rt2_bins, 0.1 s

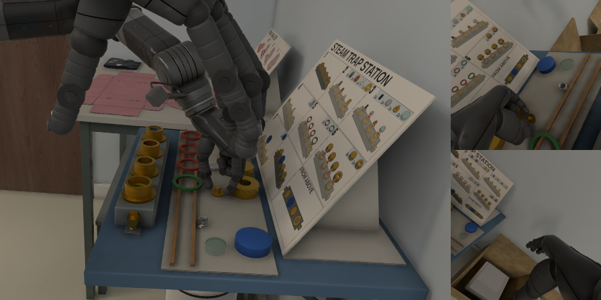R 472 -340 283, 0 0 -100, 100 0 0, 96, tips 15 -12 123, 21 106 124, 4 106 125, -13 107 122, -28 104 102. L 584 35 23, -1 0 -100, -87 50 1, 11, tips 15 -29 124, 15 -65 126, 6 -44 74, -10 -40 66, -21 -39 59. Base. Camera 478 -603 386, 15 90 -41, 99 -12 11

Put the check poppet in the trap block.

0 128 128 128 128 128 128 0 128 128 128 128 128 128 128 128 128 128 128 128 128 128 128 128 128 128 128 128 128 226 128 128 128 128 128 128 128 128 128 128 128 128 128 128 128 128 128 128
